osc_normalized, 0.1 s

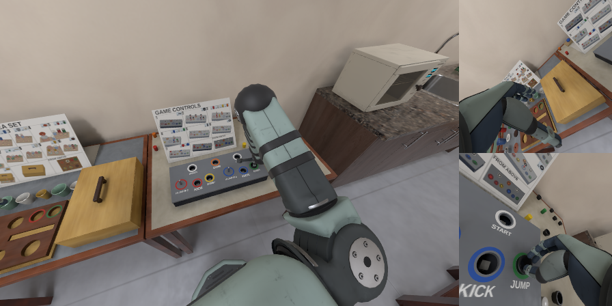R 473 -387 884, -1 -1 -100, 77 -64 0, 12, tips 12 28 104, 20 52 105, 5 52 105, -8 34 56. L 437 332 1196, 1 1 -100, -100 -1 -1, 81, tips 13 10 103, 18 -89 104, 3 -89 105, -11 -90 102. Base. Head -30 49. Camera 122 -37 1518, 57 -32 -76, -49 -87 0

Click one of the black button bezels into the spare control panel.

[0.000, 0.000, -0.010, 0.000, 0.000, 0.000, 0.65, 0.000, 0.000, 0.000, 0.000, 0.000, 0.000, 0.000, 0.000, 0.000, 0.000, 0.000, 0.000, 0.000, 0.000, 0.000, 0.000, 0.000, 0.000, -1.00, 0.000, 0.000, 0.000, 0.000, 0.000, 0.000, 0.000, 0.000, 0.000, 0.000, 0.000, 0.000, 0.000, 0.000, 0.000, 0.000, 0.000]
